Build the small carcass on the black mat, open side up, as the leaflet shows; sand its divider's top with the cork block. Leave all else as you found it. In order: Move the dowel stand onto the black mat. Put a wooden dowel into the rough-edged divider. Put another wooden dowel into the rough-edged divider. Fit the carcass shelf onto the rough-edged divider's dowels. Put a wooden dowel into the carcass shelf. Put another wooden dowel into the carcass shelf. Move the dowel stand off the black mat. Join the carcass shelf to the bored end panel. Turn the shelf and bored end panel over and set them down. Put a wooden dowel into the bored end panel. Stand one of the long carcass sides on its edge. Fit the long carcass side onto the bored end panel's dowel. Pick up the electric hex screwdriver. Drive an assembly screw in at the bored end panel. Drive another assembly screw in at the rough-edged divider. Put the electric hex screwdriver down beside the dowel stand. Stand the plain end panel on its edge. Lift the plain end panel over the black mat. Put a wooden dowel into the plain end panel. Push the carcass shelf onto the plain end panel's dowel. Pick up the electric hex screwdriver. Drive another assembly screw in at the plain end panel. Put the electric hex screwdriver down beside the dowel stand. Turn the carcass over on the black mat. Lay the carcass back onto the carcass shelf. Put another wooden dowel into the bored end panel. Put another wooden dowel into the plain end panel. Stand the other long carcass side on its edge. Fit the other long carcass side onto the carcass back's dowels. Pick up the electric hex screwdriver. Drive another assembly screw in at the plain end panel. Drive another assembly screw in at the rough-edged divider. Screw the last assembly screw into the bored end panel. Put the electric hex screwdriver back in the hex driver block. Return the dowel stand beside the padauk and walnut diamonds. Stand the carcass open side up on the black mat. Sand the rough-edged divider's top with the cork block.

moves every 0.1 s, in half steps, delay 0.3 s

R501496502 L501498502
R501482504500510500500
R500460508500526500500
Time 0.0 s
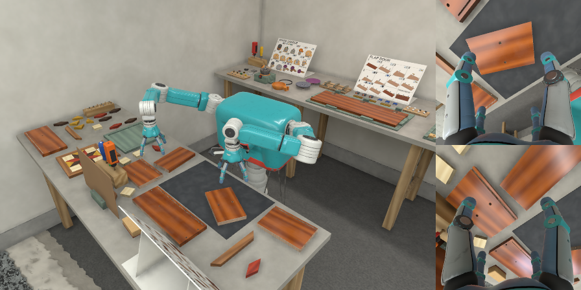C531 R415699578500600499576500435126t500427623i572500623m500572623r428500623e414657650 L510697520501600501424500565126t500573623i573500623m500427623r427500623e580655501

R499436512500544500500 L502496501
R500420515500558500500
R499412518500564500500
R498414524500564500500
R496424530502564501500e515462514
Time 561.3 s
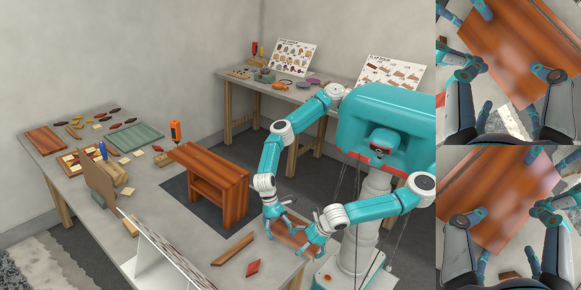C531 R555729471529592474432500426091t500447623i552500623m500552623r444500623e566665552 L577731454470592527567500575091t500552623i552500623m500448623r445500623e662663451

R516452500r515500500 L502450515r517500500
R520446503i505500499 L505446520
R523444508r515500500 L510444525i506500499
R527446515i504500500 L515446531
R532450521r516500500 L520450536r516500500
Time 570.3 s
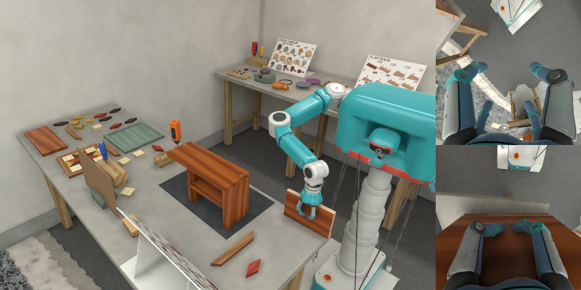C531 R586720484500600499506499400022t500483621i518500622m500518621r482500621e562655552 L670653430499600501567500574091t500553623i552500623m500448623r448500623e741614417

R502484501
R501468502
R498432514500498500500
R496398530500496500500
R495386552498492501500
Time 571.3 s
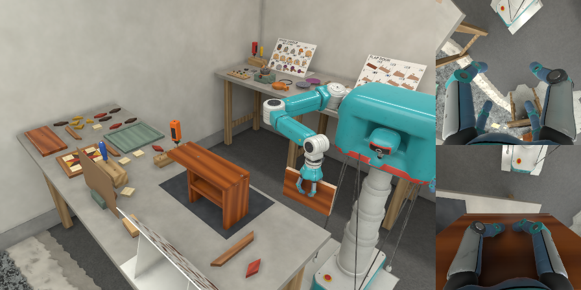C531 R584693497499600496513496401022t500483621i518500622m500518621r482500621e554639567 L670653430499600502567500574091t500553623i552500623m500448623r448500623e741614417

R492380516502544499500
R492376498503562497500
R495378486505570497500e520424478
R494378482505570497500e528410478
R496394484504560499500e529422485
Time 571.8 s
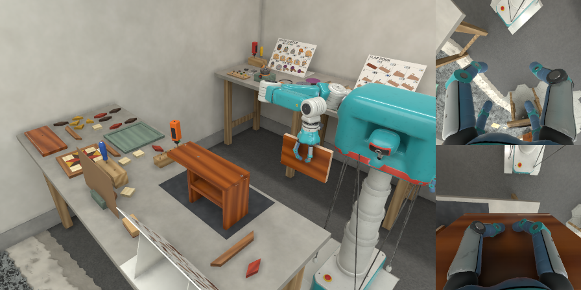C531 R581662508498600495492495400022t500483620i518500622m500518622r482500621e554621575 L670653430499600501567500574091t500553623i552500623m500448623r448500623e741615417

R496420491502546499500e527438491
R497454495500526500500e519460499
Re508482500
hold
hold
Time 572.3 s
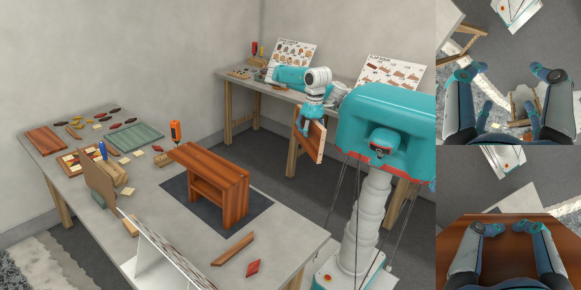C531 R580636504499600499441499419022t500483620i518500622m500518622r482500621e561603571 L670653430499600501567500574091t500553623i552500623m500448623r448500623e741614417

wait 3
R502496501
hold
hold
R503496503t500526481
hold
B497500500
B488500500
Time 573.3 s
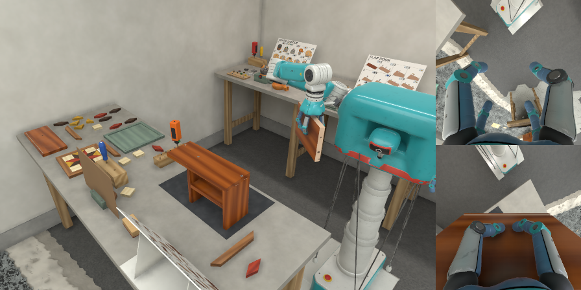C531 R580636504499600499441499420022t500483620i518500622m500518622r482500621e561603571 L670653430499600501567500574091t500553623i552500623m500448623r448500623e741614417

R503494503 B476500500
B465500500
B455500500
B446500500
B441500499
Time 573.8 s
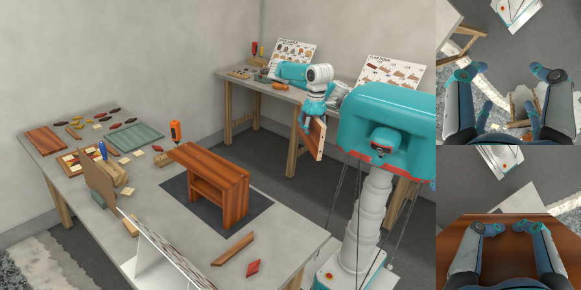C531 R585636509499600499441499420022t500483621i518500622m500518622r482500621e568603579 L675654435499600502567499574091t500553623i552500623m500448623r448500623e748614424

B439500499
B439500499
B442500499
Ri460500461m501460462 B448500499
B456500499
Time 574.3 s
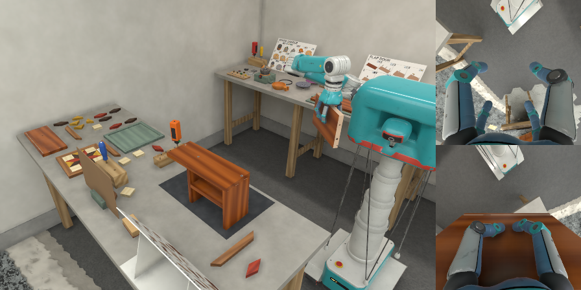C531 R608636531499600499441499420022t500483621i518500622m500518622r482500621e591603601 L697653457499600501567500574091t500553623i552500623m500448623r448500623e771614446

B468500499
B481500499
hold
B500500496
B505500491
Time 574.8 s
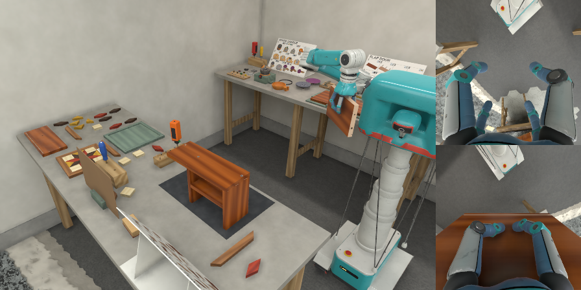C531 R625636548499600499441498420022t500483621i518500622m500518622r482500621e606603615 L715653473498600501567500574091t500553623i552500623m500448623r448500623e785614460

B508500486
B511499481
B515499477
R499496502 B518498474
B520497469
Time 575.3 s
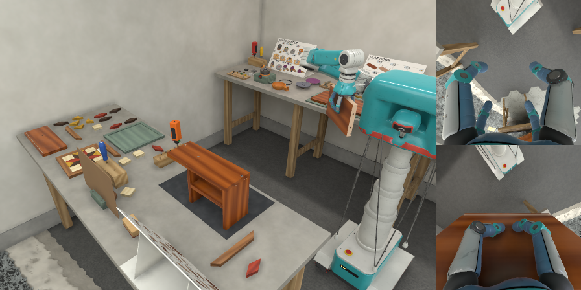C531 R622636549499600499438499422022t500483621i518500622m500518622r482500621e605603618 L710653472499600502569500572091t500553623i552500623m500448623r448500623e778614456

L498498501 B522496466
B525495466
B528493468
B530492468
R500496500 B533491465
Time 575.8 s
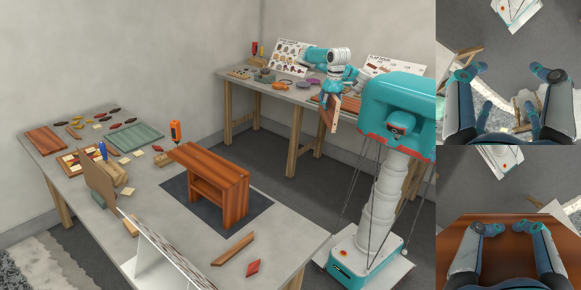C531 R610636558499600499427498432022t500483621i518500622m500518622r482500621e603603629 L685653469499600502579500561091t500553623i552500623m500448623r448500623e748614441

B535489462
R499496502 B537488459
B540486456
B543484453
Rm501460461 B545483449
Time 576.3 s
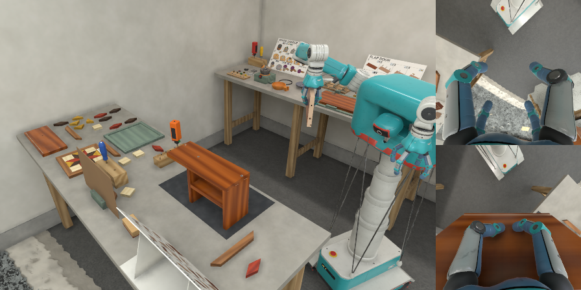C531 R593636571499600500414499449022t500483621i518500622m500518622r482500621e601603643 L647653468499600502590500543091t500553623i552500623m500448623r448500623e702614428

B547481446
B548479444
R501496502 B551478443
L499498502 B552476442
B552475439
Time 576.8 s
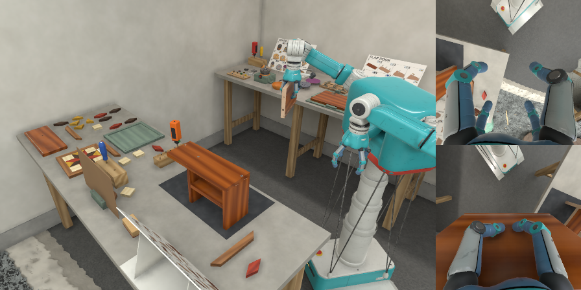C531 R575636593498600500404499473022t500483621i518500622m500518621r482500621e602603660 L600653479500600502599500517091t500553623i552500623m500448623r448500623e640614426

B552473437
Rt500526482m501460461r539501464 B553471438
Rm501460461r539501464 B553468439
Rm501460461r539501464 B553467437
Ri460501461m501460461r539501464 B553465436
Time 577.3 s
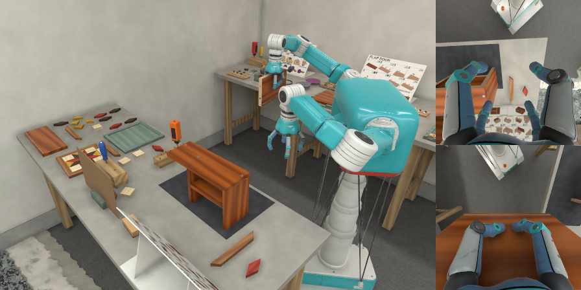C531 R561636623499600500400499504022t500483621i518500622m500518621r482500621e606603679 L549653507500600502599500486091t500553623i552500623m500448623r448500623e571614444

Ri460501461m501460461r539501464 B551463437
Ri460501461m501460461r539501464 B550460439
R504494501i460501461m501460461r539501464 B550458440
Ri460501461m501460461r539501464 B549456442
Ri460501461m501460461r539501464 B547454443
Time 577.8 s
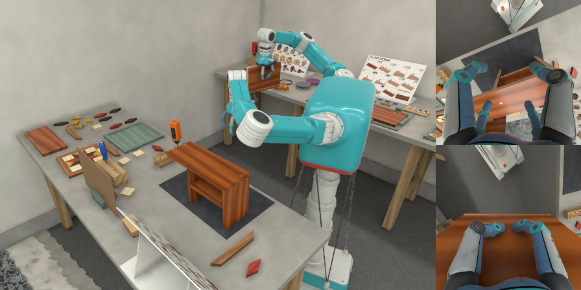C531 R555636657499600501406499535022t500483621i518500622m500518621r482500621e616603695 L508653550501600502590500456091t500553623i552500623m500448623r448500623e509614483

Ri460501461m501460461r539501464 B546452445
Ri460501461m501460461r539501464 B545449448
Ri460501461m501460461r539501464 B543447450
Ri460501461m501460461r539501464 B540446452
Ri460501461m501460461r539501464 B538443456
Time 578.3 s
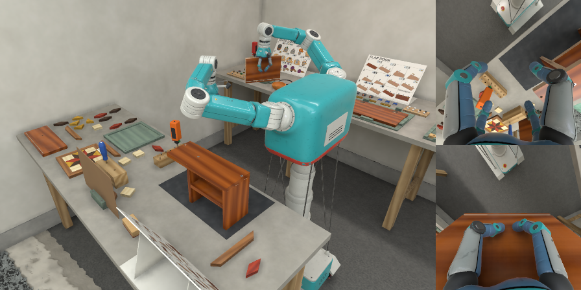C531 R559636689499600501421499561022t500483621i518500622m500518621r482500621e628603708 L483653601502600501573500431091t500553623i552500623m500448623r448500623e464614536

Ri460501461m501460461r539501464 L503496497 B538441461
Ri460501460m501460461r539501464 B537440464
Ri460501460m501460461r539501464 L502498499 B536438467
Ri460501460m501460461r539501464 B537437471
Ri459501460m502460461r539501464 B536436475
